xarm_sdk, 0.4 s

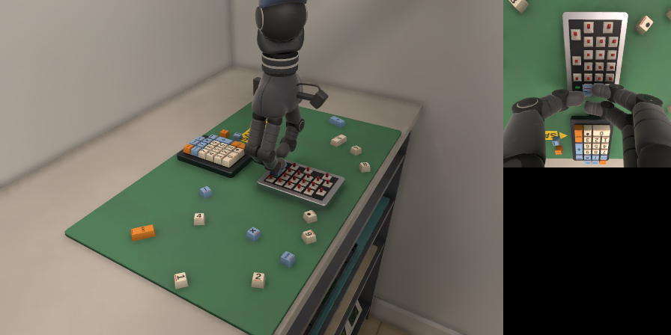R 746 -108 38, 0 0 -100, -43 90 0, 4, tips 0 -15 159, 15 15 161, -15 6 158. Base. Camera 194 257 458, 73 -41 -55, -49 -87 -1
arm.set_servo_cartesian([745.8, -108.1, 38.2, -179.9, 0.0, -154.4])
arm.set_gripper_position(20)
arm.move_thumb(0.0, -15.4, 159.4)
arm.move_index(15.2, 15.1, 161.1)
arm.move_middle(-15.2, 6.1, 158.4)
base.move(0.0, 0.0, 0.0)

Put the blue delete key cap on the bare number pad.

arm.set_servo_cartesian([745.8, -108.1, 38.4, -179.9, 0.0, -154.4])
arm.set_gripper_position(93)
arm.move_thumb(0.0, -20.2, 159.1)
arm.move_index(15.2, 20.1, 161.1)
arm.move_middle(-15.2, 17.1, 159.3)
